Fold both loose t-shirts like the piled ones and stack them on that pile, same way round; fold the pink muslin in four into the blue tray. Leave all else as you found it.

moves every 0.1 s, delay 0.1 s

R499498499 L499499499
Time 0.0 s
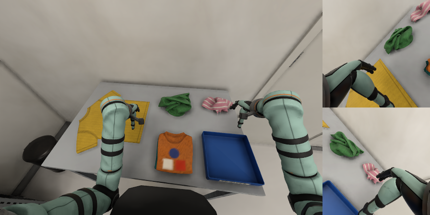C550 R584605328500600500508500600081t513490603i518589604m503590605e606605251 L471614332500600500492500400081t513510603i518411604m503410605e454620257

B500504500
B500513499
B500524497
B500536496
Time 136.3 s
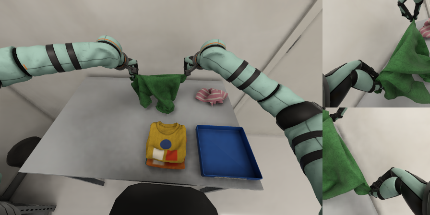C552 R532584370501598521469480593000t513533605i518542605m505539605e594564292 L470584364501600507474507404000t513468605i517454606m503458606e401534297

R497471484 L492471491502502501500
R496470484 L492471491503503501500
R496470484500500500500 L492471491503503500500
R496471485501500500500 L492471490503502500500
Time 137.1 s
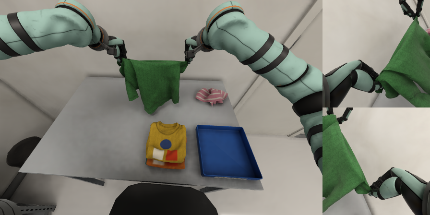C552 R528560358500597523469478593000t513533605i518542605m505539605e596551293 L463560357501598517467517407000t513468605i516454605m503458606e393524287

R499486494 L497486495502501500500
R500492496 L498492497
hold
L500498499
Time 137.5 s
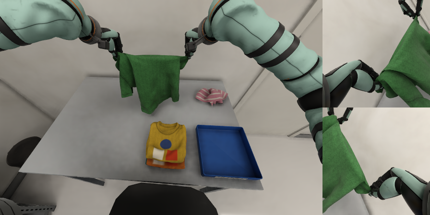C552 R527554355500597524469478592000t513533605i518542605m505539605e596547294 L462554355501598521466520408000t513468605i516454605m503458606e391522284

hold
hold
R501496498 L500497499
R501490498501500500500e502488497 L500491499e502495501
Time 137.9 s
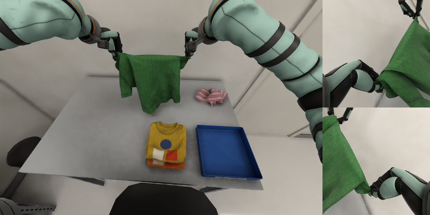C552 R527554355500597524469478592000t513533605i518542605m505539605e596547294 L462554355501598521466520408000t513468605i516454605m503458606e391522284

R501482498e502476494 L500482498e502491500
R501475497e500471493 L500475497501500500500e502487500
R501472497e499470493 L500473497e503486500
R502473498e498472494 L500474499e504485501
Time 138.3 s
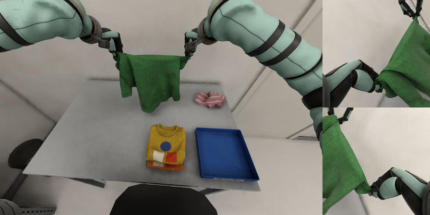C551 R527553357501597525469477592000t513533605i518542605m505539605e597543294 L462553357501598521466520408000t513468605i516454605m503458606e391523286

R502477500e498476495 L499477501e504485501
R501482501e498480496 L500482501e503487501
R501484501e498482496 L500485501e503488501
R502482500e498480496 L500482500e503487501
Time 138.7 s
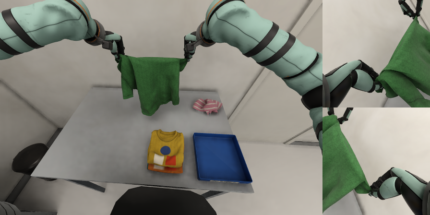C549 R528552361500597524469477592000t513533605i518542605m505539605e596542296 L463553362501598521466520408000t513468605i516454605m503458606e393526290

R501481499e498479496 L500481499e503487501
R501485499e498482496 L500485499e503488501
R502491500e499487497 L500492500e503493502
R502498500 L500499501499499500500e501501502
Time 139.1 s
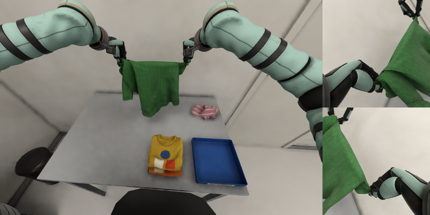C547 R528555365500597524469477592000t513533605i518542605m505539605e596542298 L463555365501598521466521408000t513468605i516454605m503458606e394530293

hold
hold
hold
L500497498
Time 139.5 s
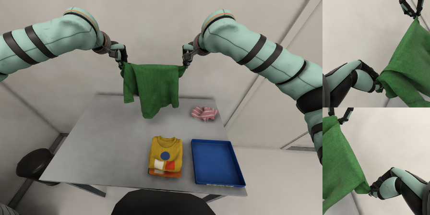C547 R528557366500597524469477592000t513533605i518542605m505539605e596543298 L463557366501598520466520408000t513468605i516454605m503458606e394532294

hold
hold
hold
hold
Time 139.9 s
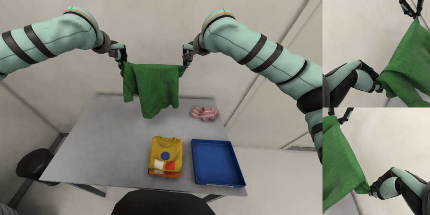C547 R528557366500597524469477592000t513533605i518542605m505539605e596543298 L463557366501598521466520408000t513468605i516454605m503458606e394532294

hold
hold
hold
hold
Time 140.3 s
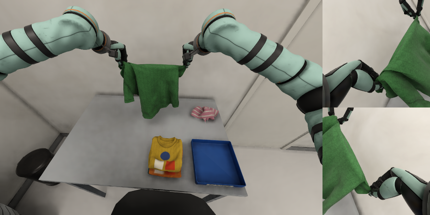C547 R528557366500597524469477592000t513533605i518542605m505539605e596543298 L463557366501598520466520408000t513468605i516454605m503458606e394532294

hold
hold
hold
hold
hold
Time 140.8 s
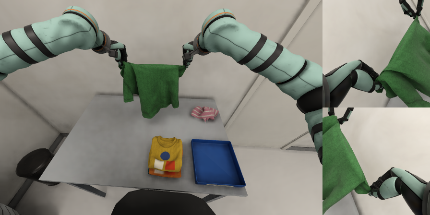C547 R528557366500597524469477592000t513533605i518542605m505539605e596543298 L463557366501598521466520408000t513468605i516454605m503458606e394532294

hold
hold
hold
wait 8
B500505500
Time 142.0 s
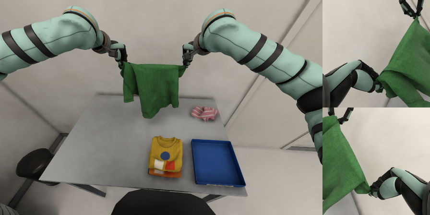C547 R528557366500597524469477592000t513533605i518542605m505539605e596543298 L463557366501598521466520408000t513468605i516454605m503458606e394532294

B500514500
B499524500
B498534500
B497544500
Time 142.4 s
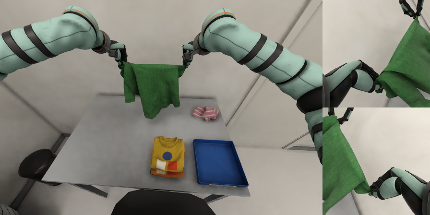C547 R527557366500597524469477592000t513533605i518542605m505539605e593543298 L463556366500598521466519408000t513468605i516454605m503458606e391532294

B497551500
B497557501
B496562501
R502499500 B496565500
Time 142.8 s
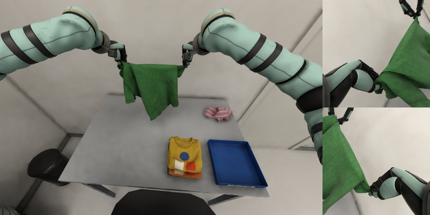C547 R528557366500597525469477592000t513533605i518542605m505539605e596543298 L463557366501598521466520408000t513468605i516454605m503458606e394532294

B496566500
B496565500
B497562500
B497558500
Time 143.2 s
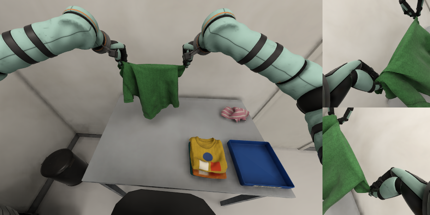C547 R528557366500597524469477592000t513533605i518542605m505539605e596543298 L463557366501598521466520408000t513468605i516454605m503458606e394532294

B497552500
B497545500
B498536501
B499526501
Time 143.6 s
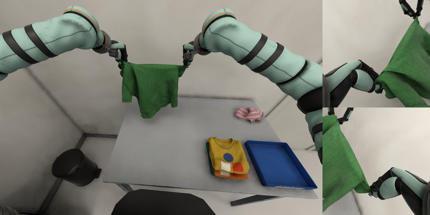C547 R529557366501597524469477592000t513533605i518542605m505539605e598543297 L464557366501598521466520408000t513468605i516454605m503458606e396532294

B499516500
L505499499500500501500
hold
hold
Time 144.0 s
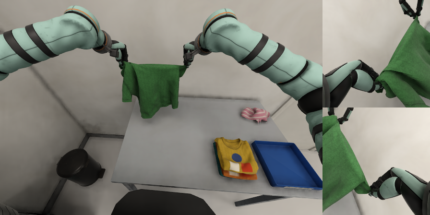C547 R529557366501597524469477592000t513533605i518542605m505539605e599543297 L464557366501598521466520408000t513468605i516454605m503458606e397532294

hold
hold
L497499499
hold
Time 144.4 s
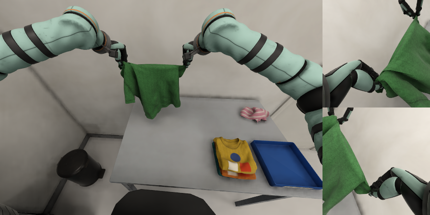C547 R528557366500597524469477592000t513533605i518542605m505539605e595543298 L463557366500598521466520408000t513468605i516454605m503458606e393532294

hold
R504500497500500502500 L504498497
R505502495499501504500 L507497495
R505506494498502507500 L509495493499499500500
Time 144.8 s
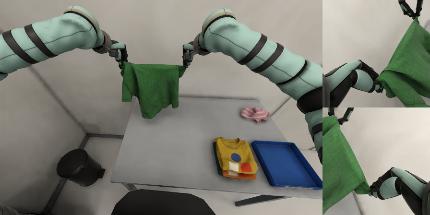C547 R528557366499597524469477592000t513533605i518542605m505539605e597544297 L464557366501598521466520408000t513468605i516454605m503458606e395531294

R505509492497502510500 L511494491498498500500
R506511491497502512500 L514494490498498499500
R506513490497502514500 L515494489498498499500
R505514489496502514500 L516493488498498500500
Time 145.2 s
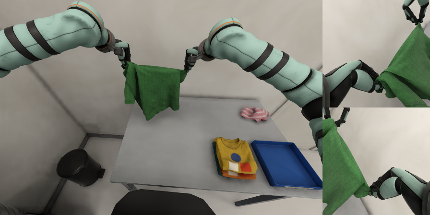C547 R529561363487597521476476594000t513533605i518542605m505539605e602548295 L468555362501598518468518407000t513468605i516454605m503458606e397530296

R504516489496502514500 L516494488498498500500
R503517490496503514500 L515494489498498500500
R502517491497503514500 L514494490498498500500
R500518490497502514500 L514494490498498499500
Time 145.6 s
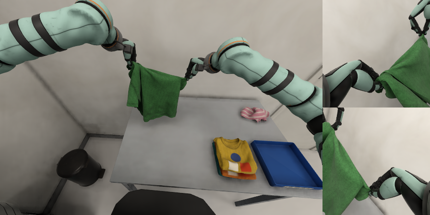C547 R530569358467593516484477596000t513533605i518542605m505539605e608557289 L475553358500599515471515405000t513468605i516454605m503458606e401526298

R500520490497501514500 L514495489498498499500
R499521491497502514500 L514495490498498500500
R498522491496502514500 L514495490498498500500
R496523491496501514500 L513496490498498500500
